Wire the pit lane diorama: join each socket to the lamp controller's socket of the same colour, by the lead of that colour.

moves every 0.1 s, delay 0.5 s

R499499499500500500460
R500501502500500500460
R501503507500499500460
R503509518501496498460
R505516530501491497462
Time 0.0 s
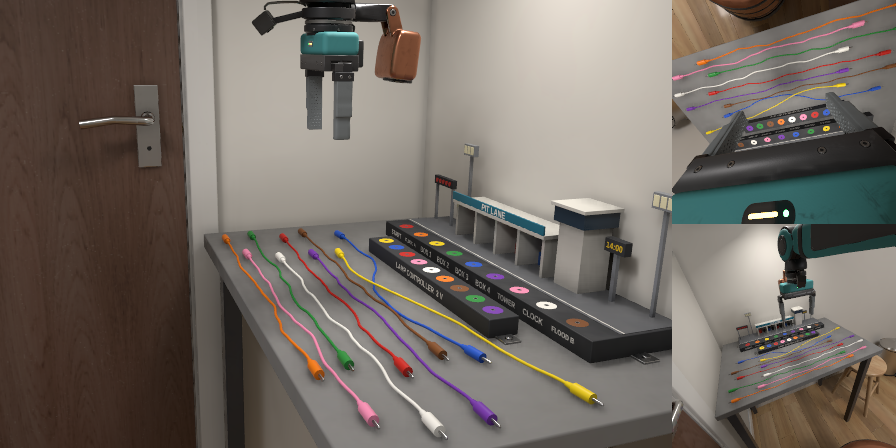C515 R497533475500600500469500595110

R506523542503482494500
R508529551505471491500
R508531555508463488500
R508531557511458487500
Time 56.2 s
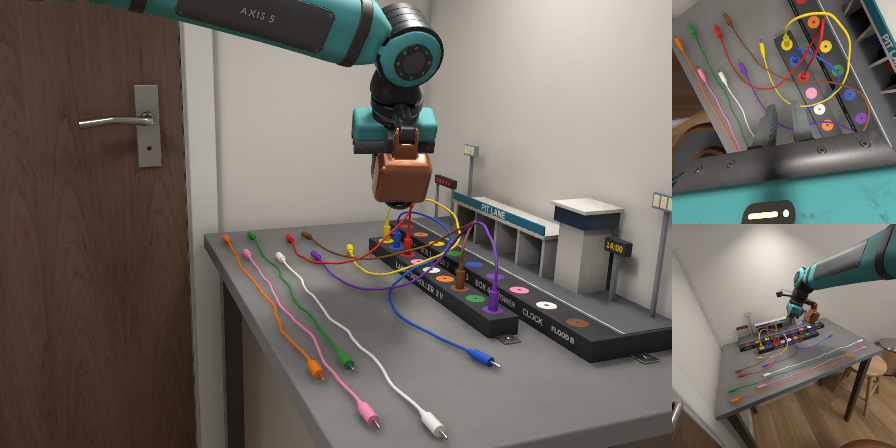C515 R518555490494590544599499514020

R477501515492448486500
R477501515494447485500
R477501515497447484500
R476502515499447483500
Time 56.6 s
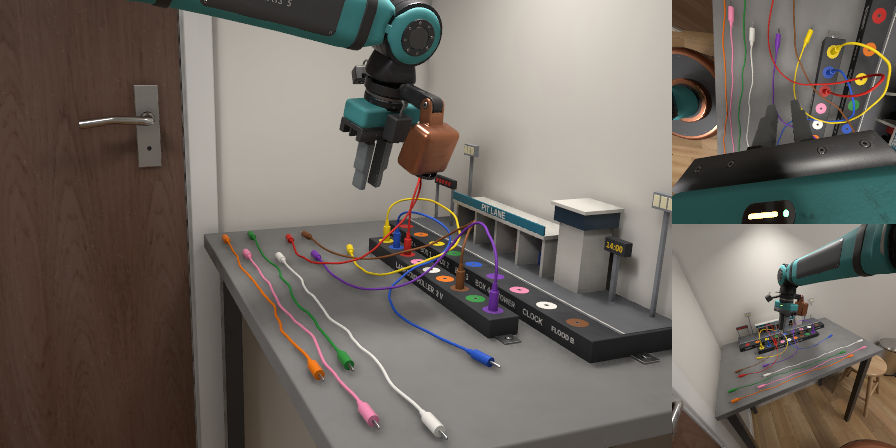C515 R510554494482596520573499569020

R476502515502448483500
R475502515504448484500
R476503514507447485500
R476506514509447486500
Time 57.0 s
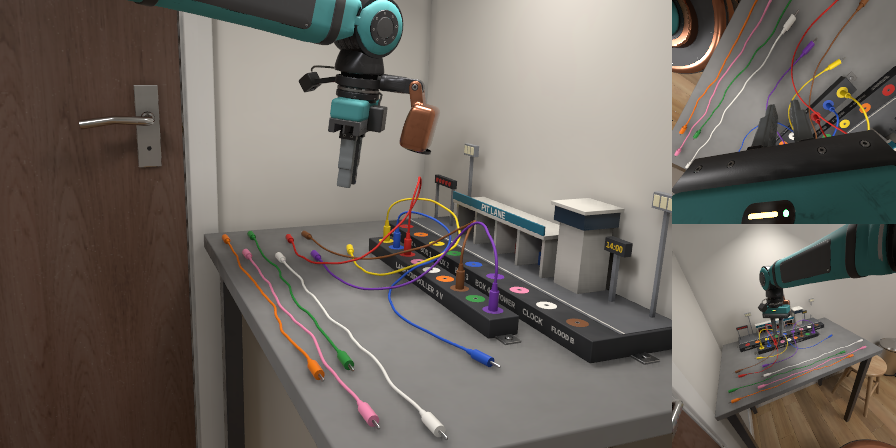C515 R503555499492600502521500598020

R476507514511447487500
R476510513513447488500
R477512512515448491500
R479514510516449493500
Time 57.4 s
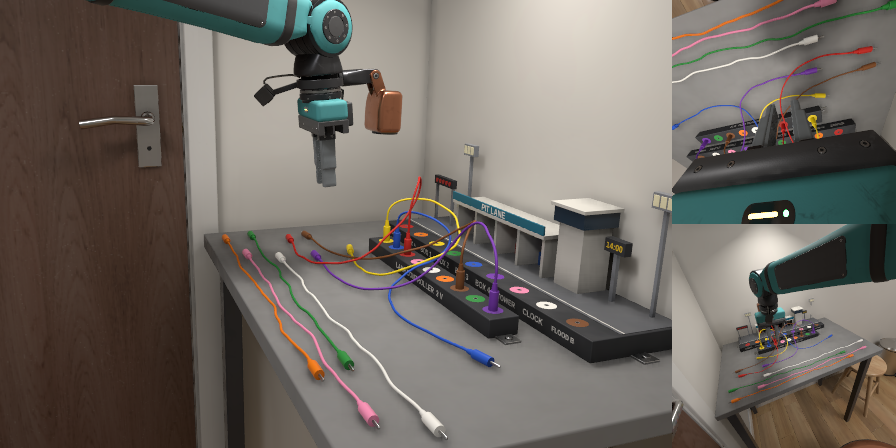C515 R495556504509600504462500592020

R481517509517450496500
R482520508518451498500
R484525507519455500500
R487533506518462502500
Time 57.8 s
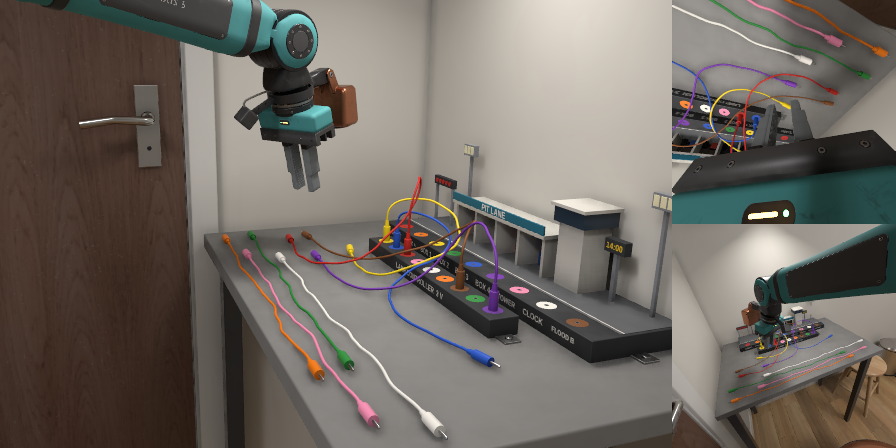C515 R488559509515596523416500554020

R490537504516471503500
R493534502511482503500
R496525501
R498513500
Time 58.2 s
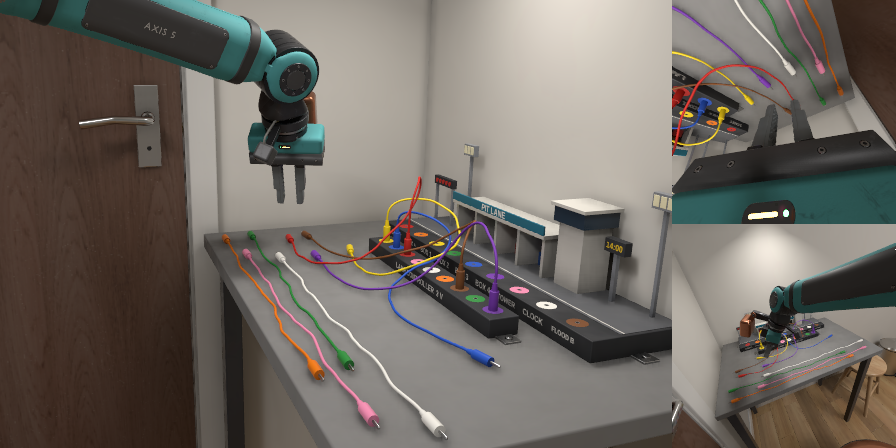C515 R481565512500589545400500500020

R499505499501499500500
hold
hold
hold
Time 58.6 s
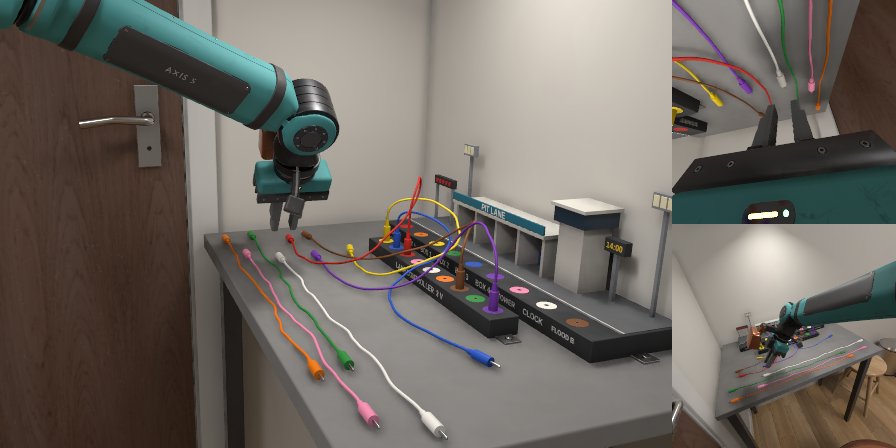C515 R478577513481581556405500469020

R499503501504500502500
R498507503509500503500
R497517506517500506500
R496523507523500508500
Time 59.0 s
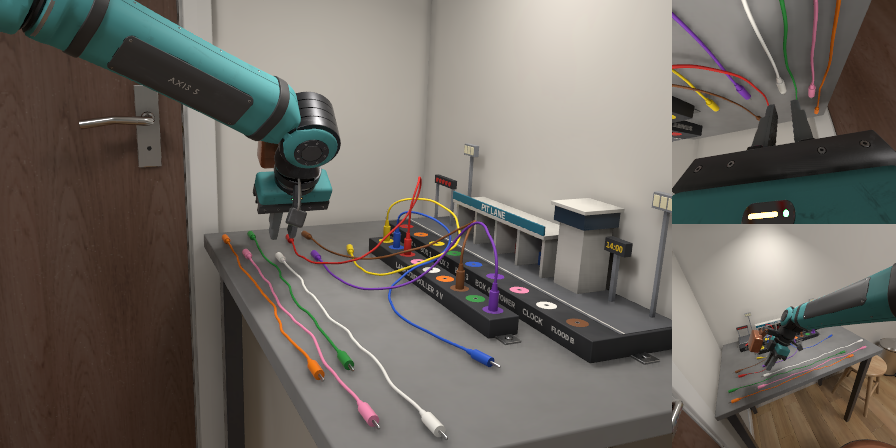C515 R478579513480580557406500467020

R497524505521501507500
R499520502516501505500
R499512500
R500506500504500501480
hold
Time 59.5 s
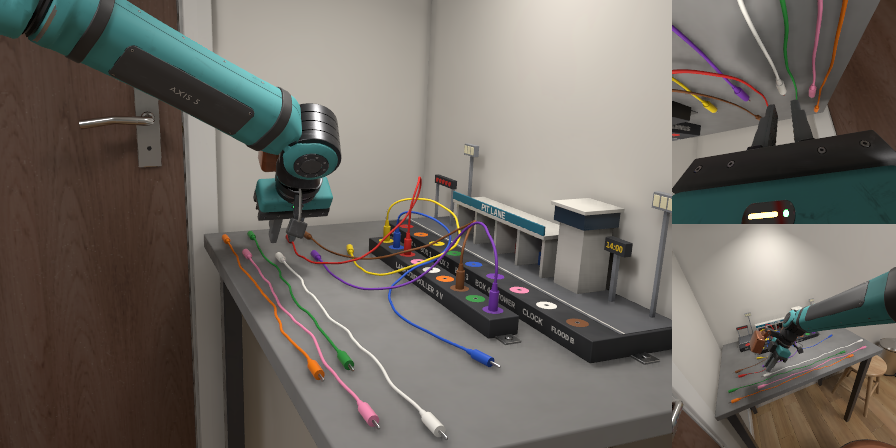C515 R478582515478574563406500467020

hold
R500501500500500500500
hold
hold
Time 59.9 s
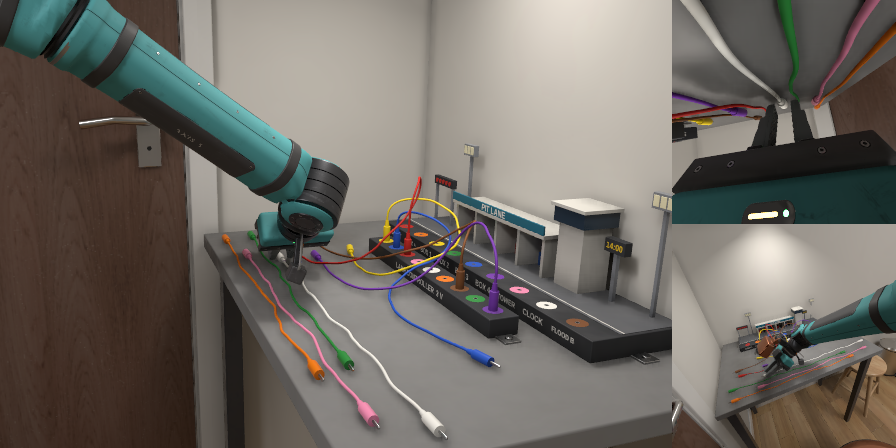C515 R477589516474558577405500468020

R500500500
R500495500
R500488499
R500474497497500498500
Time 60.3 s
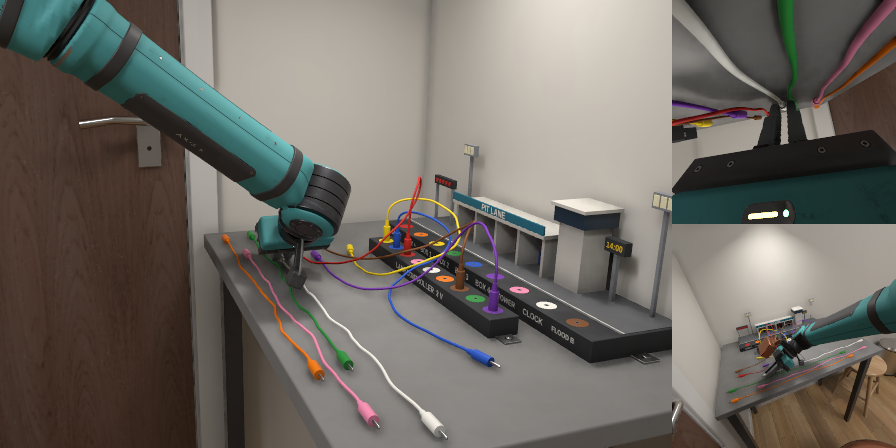C515 R477589516473557578406500467010

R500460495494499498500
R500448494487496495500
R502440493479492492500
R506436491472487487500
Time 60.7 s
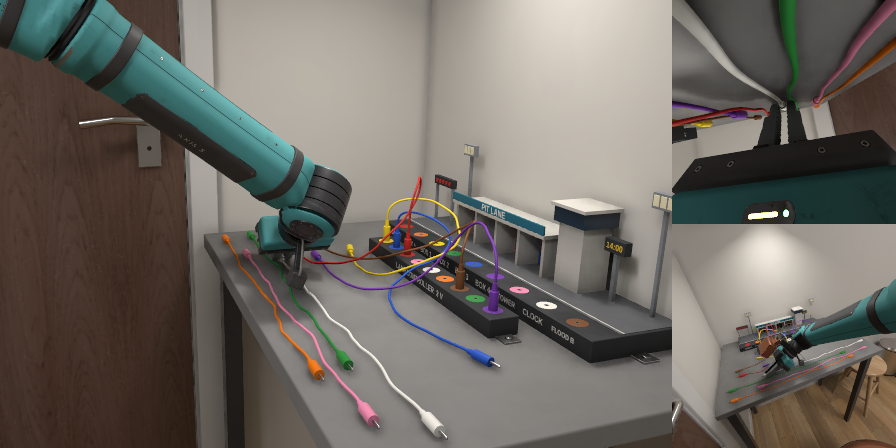C515 R477589516473557578406499467010

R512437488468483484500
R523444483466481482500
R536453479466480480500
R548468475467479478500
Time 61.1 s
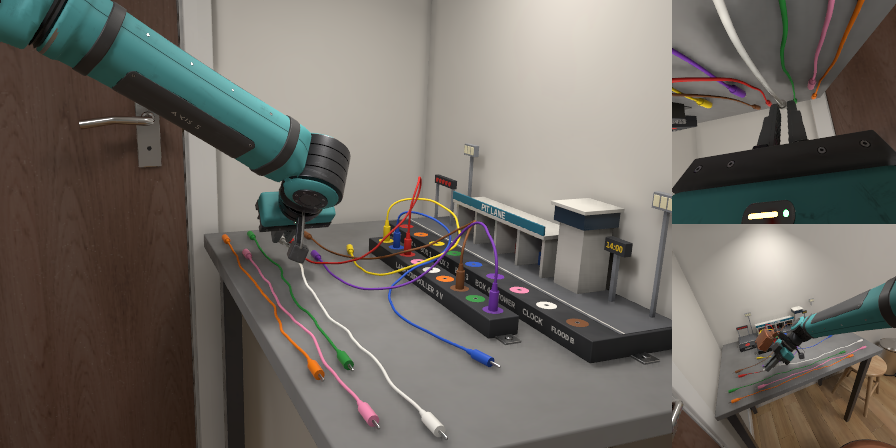C515 R477579515473562574406500466011

R556482474469479476500
R561494473470479473500
R563502473472479472500
R565505472474479471500
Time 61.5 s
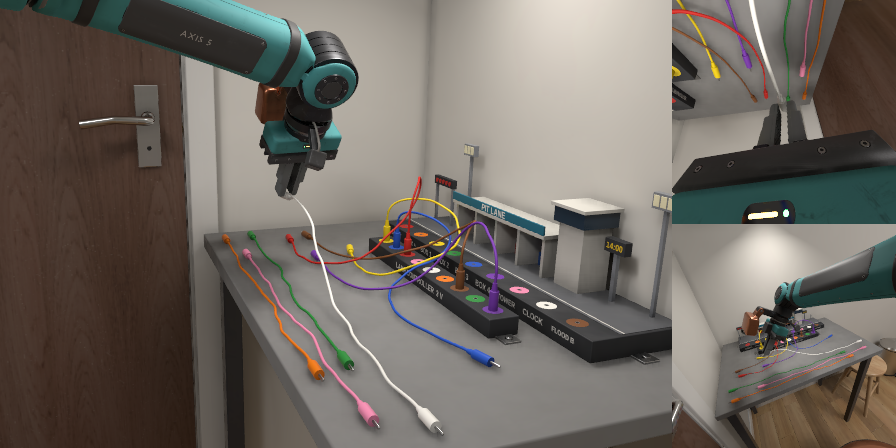C515 R481559511475586544413501450010

R565507473477480472500
R561506475482484476500
R553506478488488483500
R540505483
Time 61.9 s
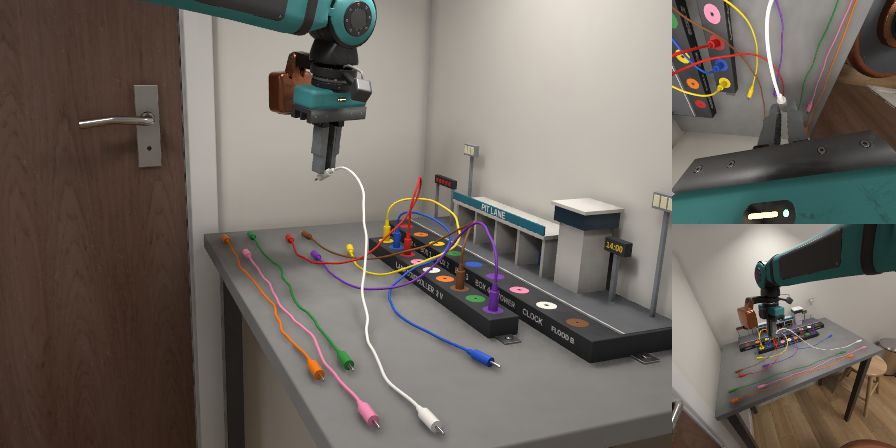C515 R497551503494600507427500431010

R528504487497496495500
R515502492
hold
R502500498500500500500
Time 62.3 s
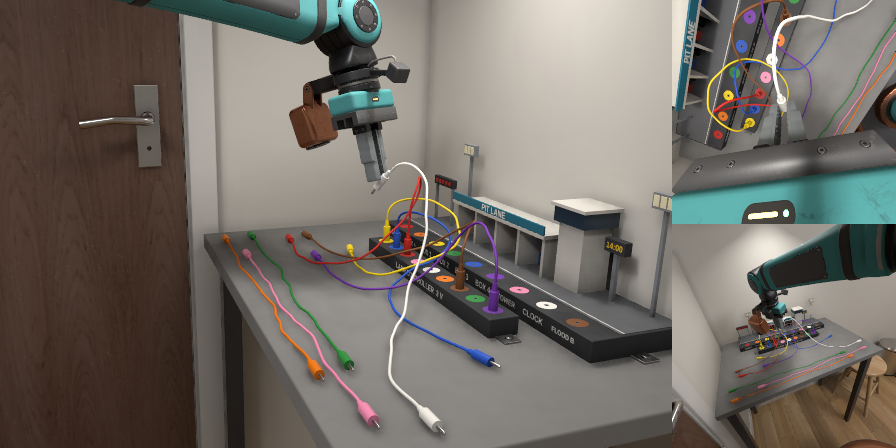C515 R518553495526595483444500417010

R500500499
hold
hold
hold
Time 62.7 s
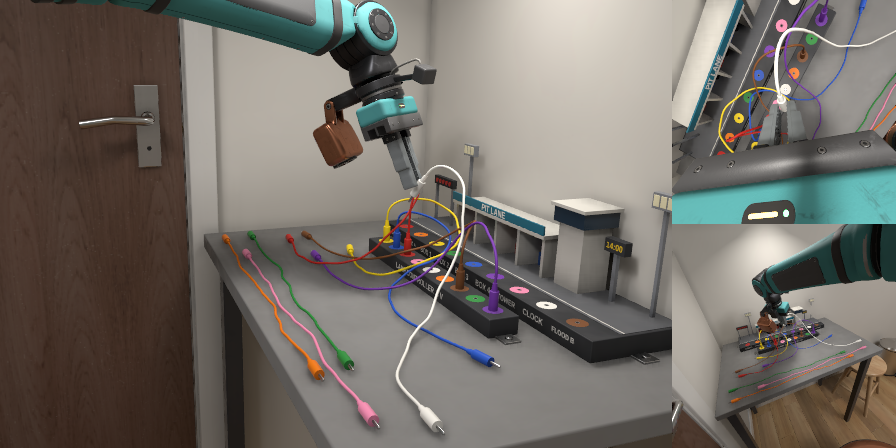C515 R530554491535591479449500414010

R493499501
R485497502501501501500
R470495506503504504500
R456493509506508509500
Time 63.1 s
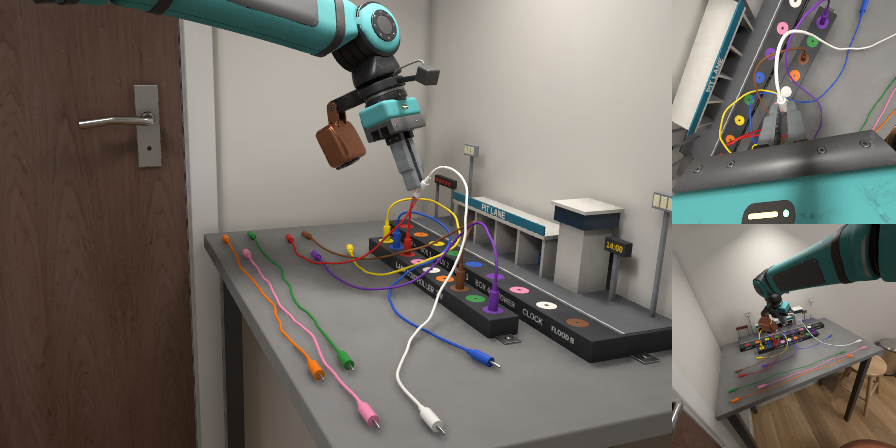C515 R530555490535591479449500414010

R444491512513515517500
R436491515519521524500
R433496517525526528500
R433503518528527528500
R439518518531528527500
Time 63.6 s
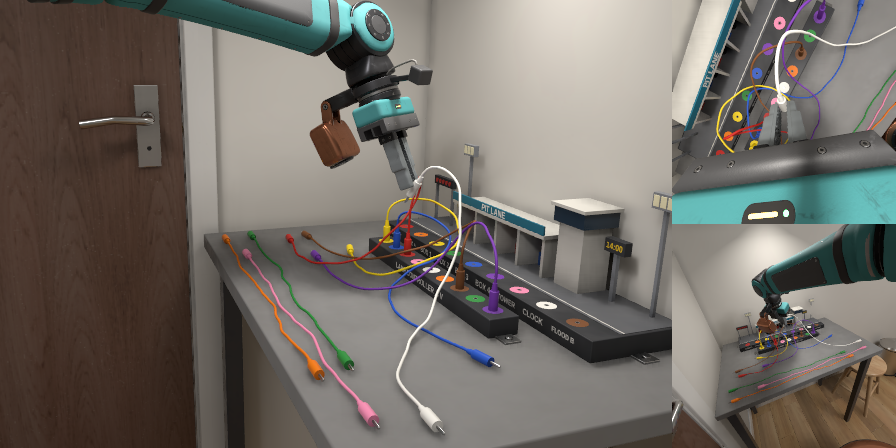C515 R526554491533592480448500415010

R449533517533528524500
R465548515535526522500
R479558513535524518500
R489560510529518514500
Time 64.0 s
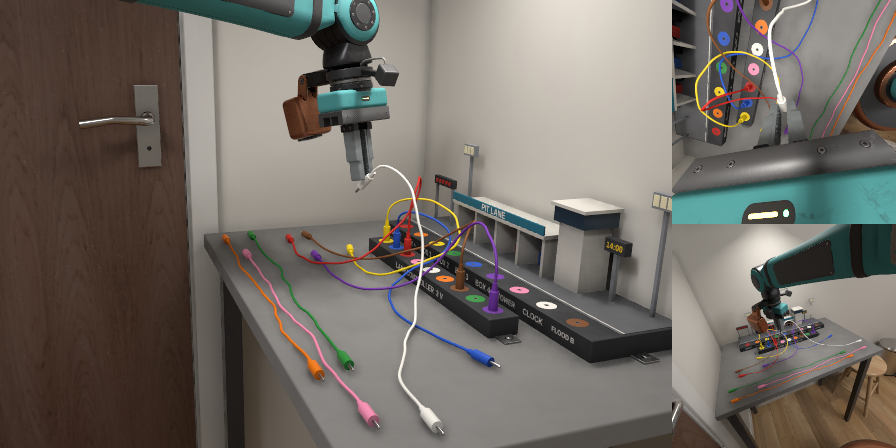C515 R507552496510599492432501427010

R495558507521512509500
R497546505
R498533503
R498521501
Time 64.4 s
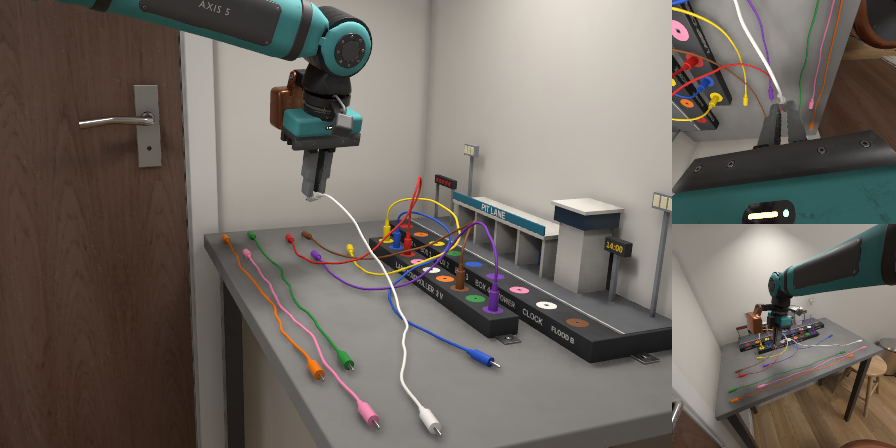C515 R490561502485595528413500451010

R499515500501500500500
R499512499
R500509500
hold
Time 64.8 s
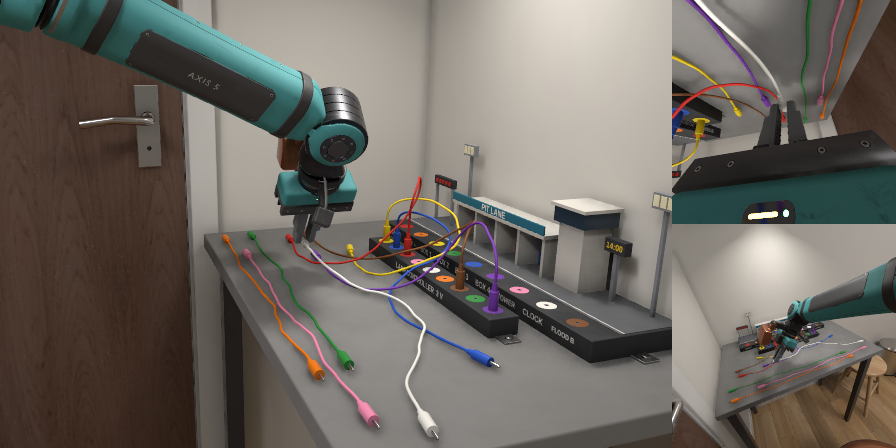C515 R487580505480581555406500466010

R500502499500500500512
R499500499
hold
hold
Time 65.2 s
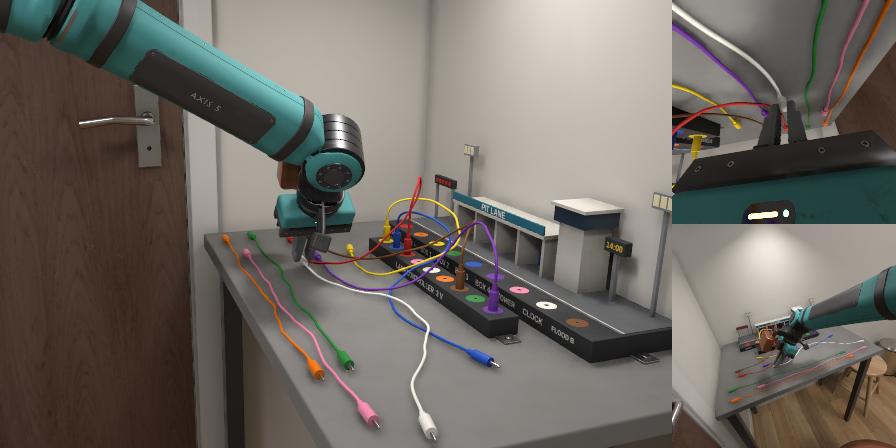C515 R487587505480580556406500467010

hold
hold
hold
R500495499
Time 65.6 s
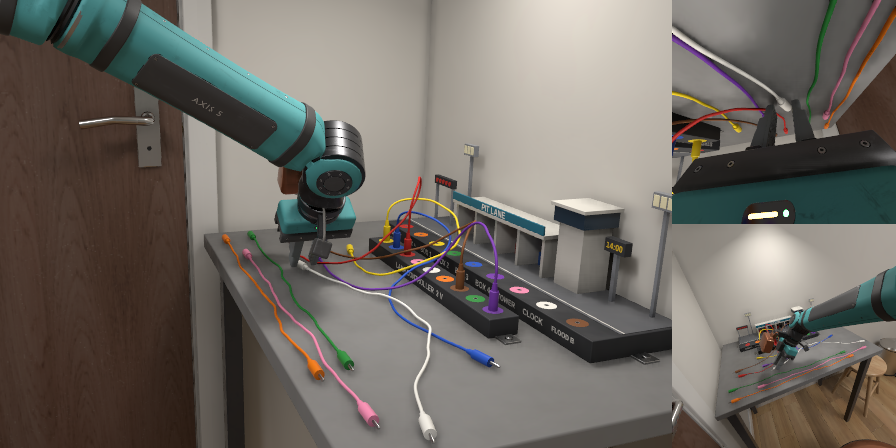C515 R487588505480580556406500467022

R500492499
R500486498
R500483497
R500481496
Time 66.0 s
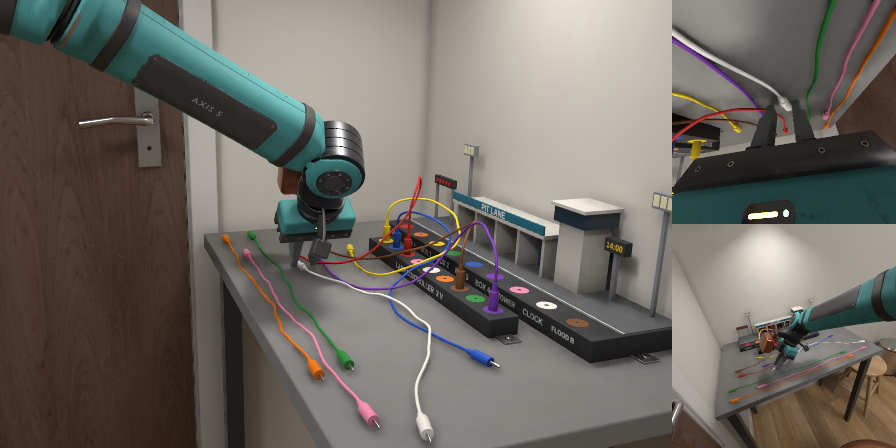C515 R487588505480580556406500467022

R501482496
R501485496
R501488496
R500492497
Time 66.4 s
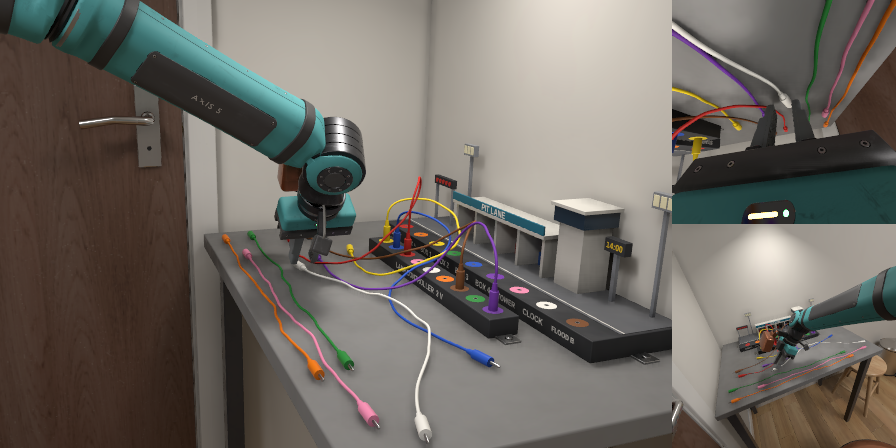C515 R487587505480580556406500467022

hold
hold
hold
hold
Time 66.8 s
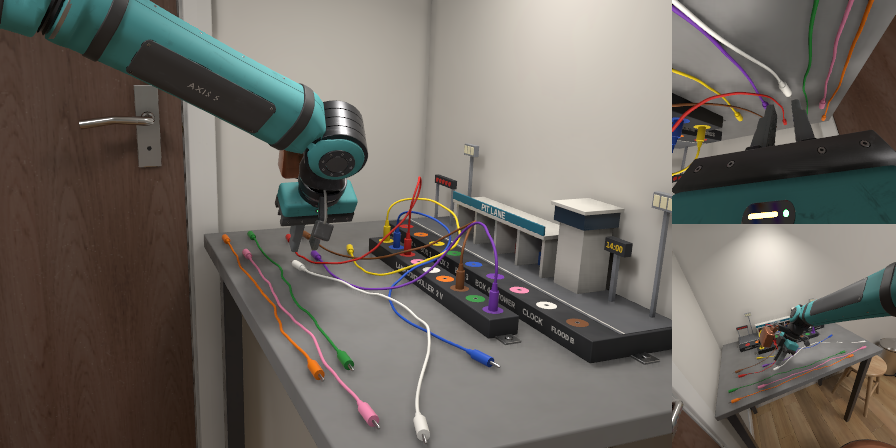C515 R487581504480580556406500467022

hold
hold
hold
hold
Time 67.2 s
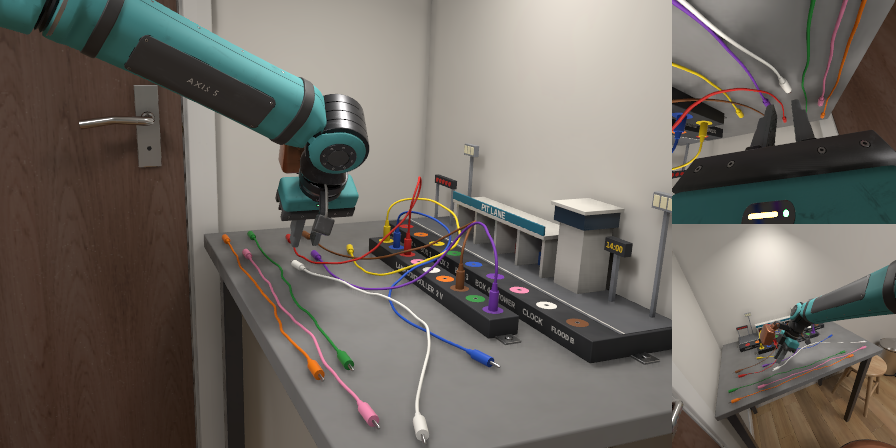C515 R488580503480580556406500467022

hold
hold
hold
hold
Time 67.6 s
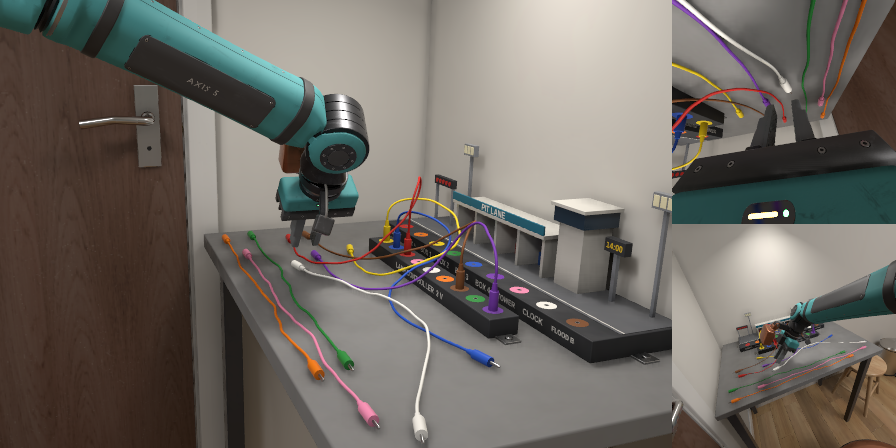C515 R488580503480580556406500467022

hold
hold
hold
hold
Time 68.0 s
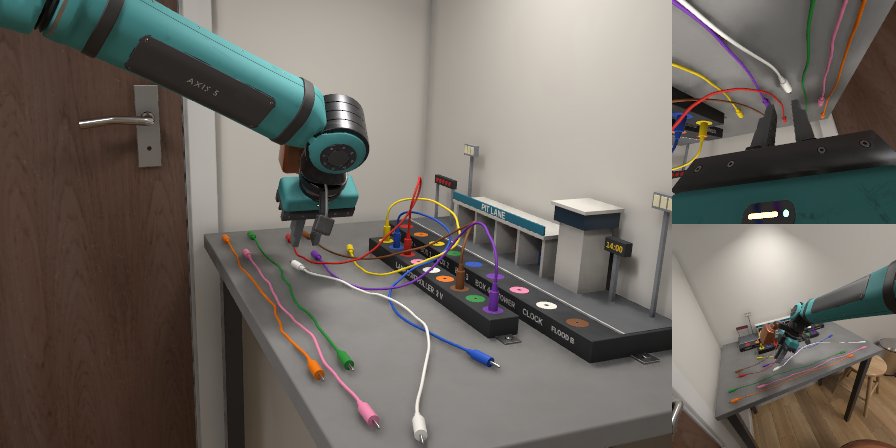C515 R488580503480580556406500467022

hold
R499501500503499501500
R498503500506497502500
R496508502511492504500
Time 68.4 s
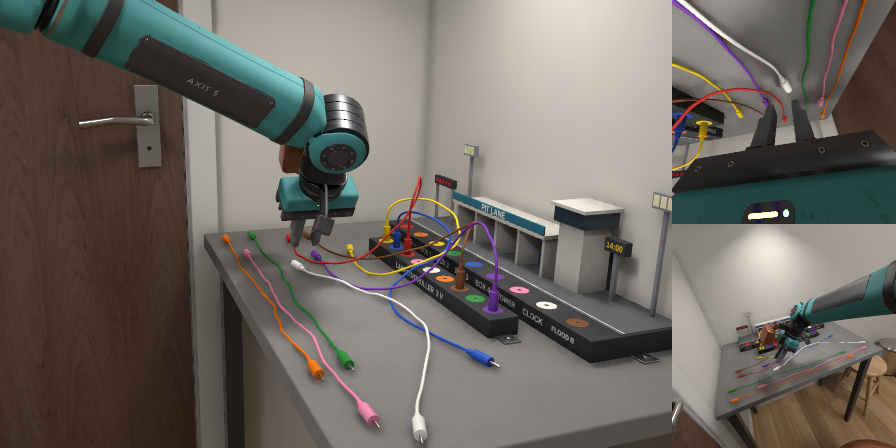C515 R488580503480580556406500467022

R493513503514488506497
R493518503517487508500
R493521502518488509500
R496519501515492507500
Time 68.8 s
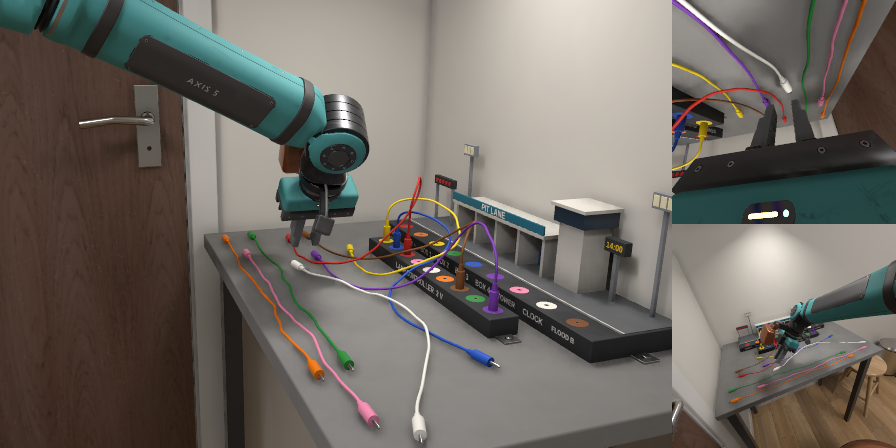C515 R488580504480580557406500467022

R497515500511496505500
R498508500
R499503500502500501481
hold
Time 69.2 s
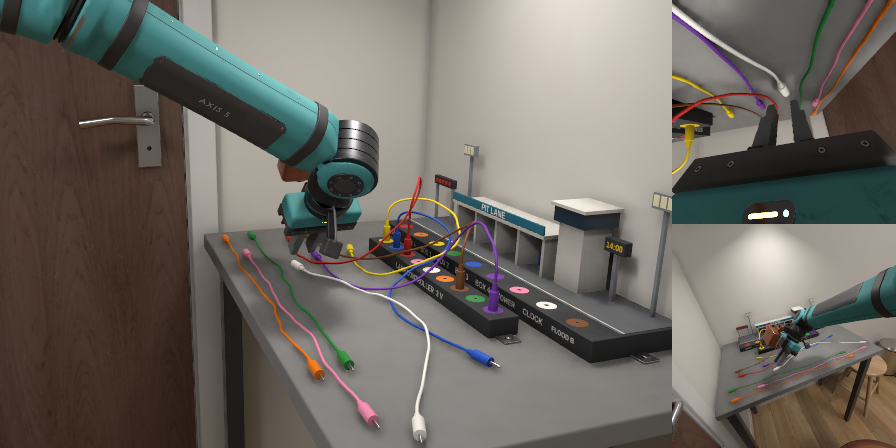C515 R486584504469570564410500457019

hold
R500499499500500500500
hold
hold
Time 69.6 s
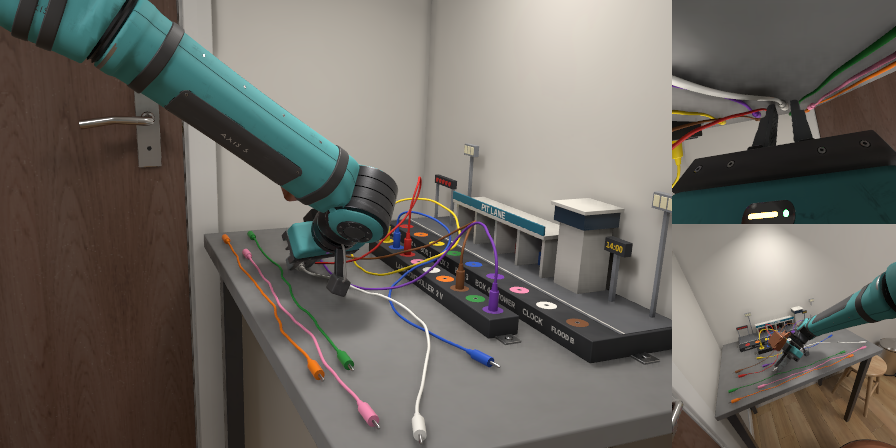C515 R485589505460558571413500451019

R499498500
R499494499
R500486498
R501473497497500498500
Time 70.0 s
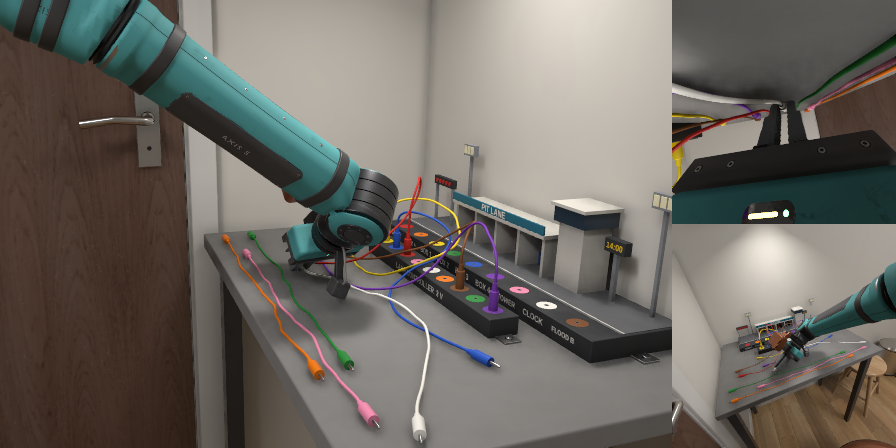C515 R485589505460557571413500451010

R501459496493499496500
R501448495484495490500
R503441493476492485500
R507438492469488479500
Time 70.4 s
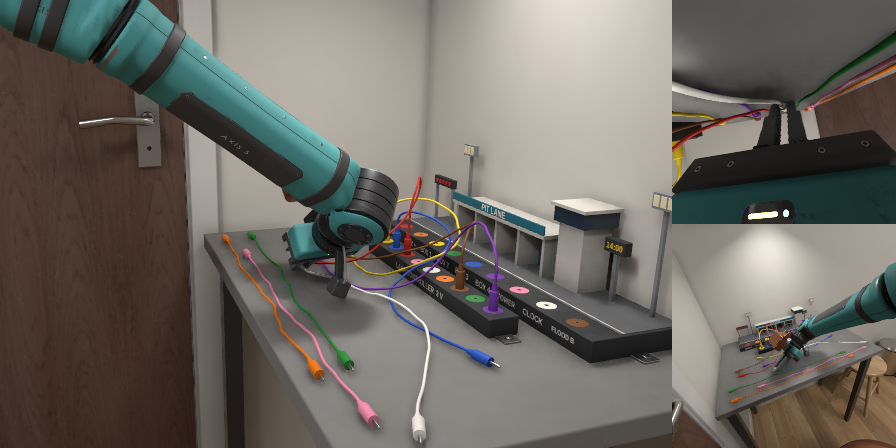C515 R485589505460557571413500451010

R513438490466485475500
R525445488466484472500
R538454485466483471500
R550469484468483469500
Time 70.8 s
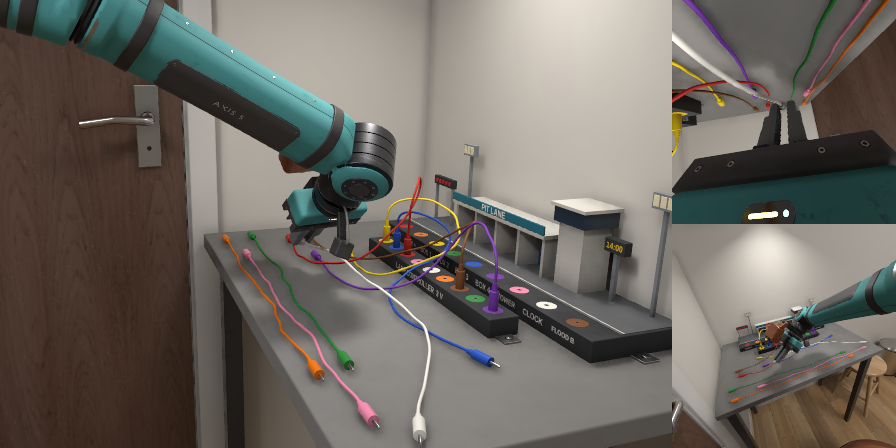C515 R486576503461567564415500448010

R559483483469483468500
R563495483471483466500
R565503483473483466500
R562506484479485471500
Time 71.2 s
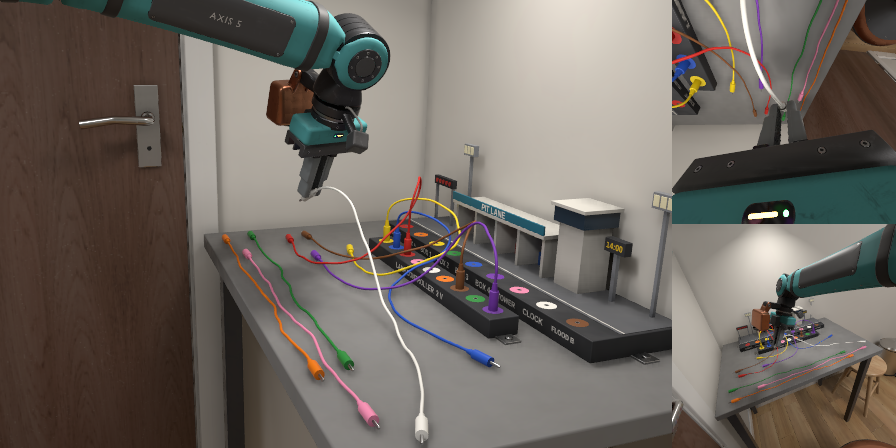C515 R491557500477593528424501434010

R556506486485489479500
R543505489492493487500
R530505492
R516504494
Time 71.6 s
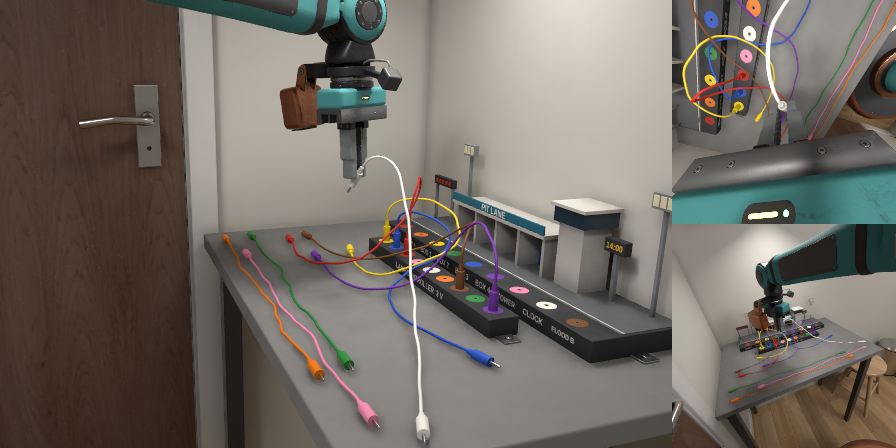C515 R510552495510599493438501421010

R507502496
hold
R500500499
hold
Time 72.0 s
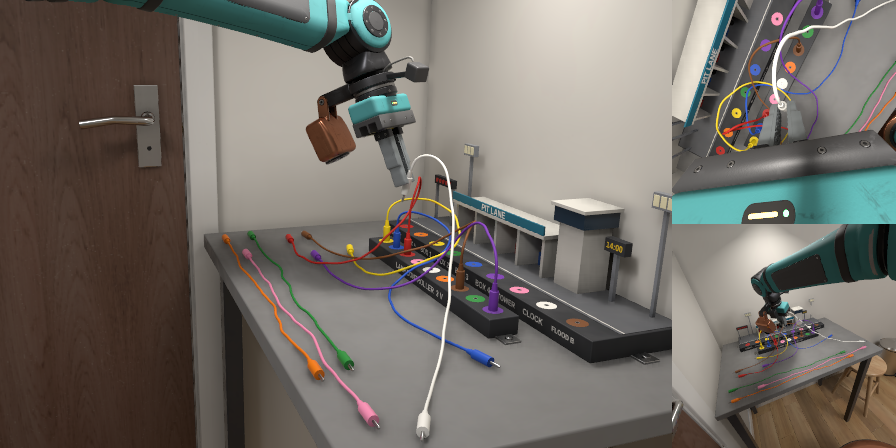C515 R527554491534592480448500414010

hold
hold
hold
R502500498499500499500
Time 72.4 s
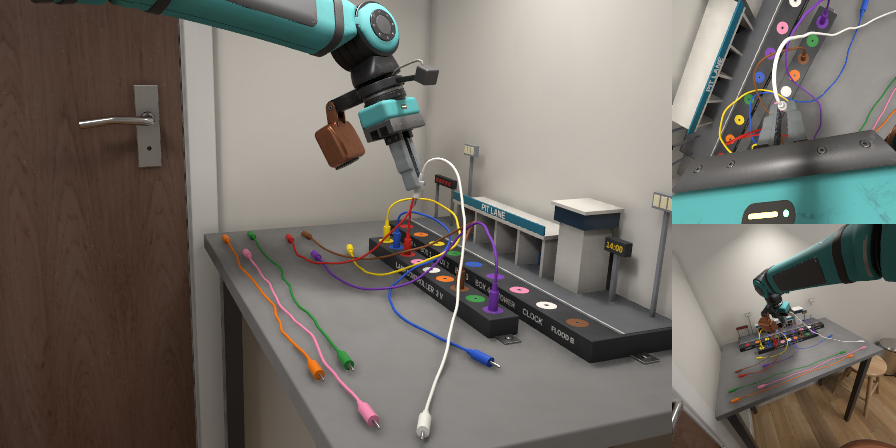C515 R530554490535591480449500414010

R507503497498500496500
R515507495495500493500
R522513493494500489500
R524525492493500488500
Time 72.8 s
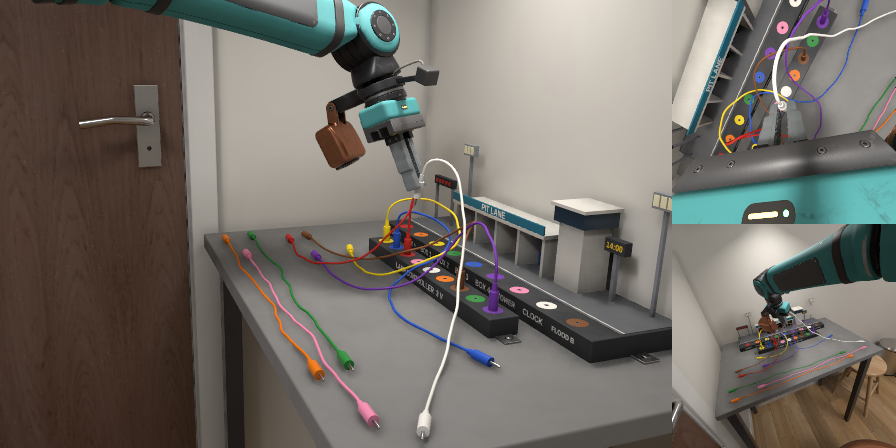C515 R530555490535591480449500414010

R522537492494500489500
R514546494496500492500
R507547497
R502539499
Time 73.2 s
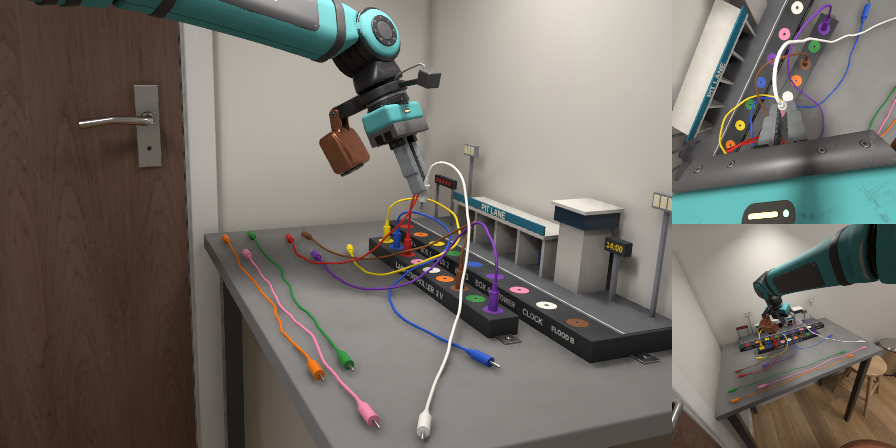C515 R533556489539589477449500414010

R499528500
R496515502
R493506506
R492501509
